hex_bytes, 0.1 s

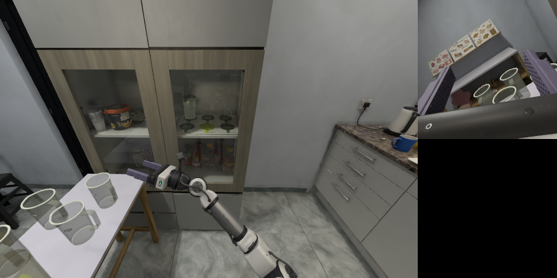R -251 354 433, -95 -23 20, 11 35 93, 88. Base. Head 14 29. Camera 1473, 0 48 88, 100 0 0

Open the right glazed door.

80A8EA7A07667226FF32C800800800800800
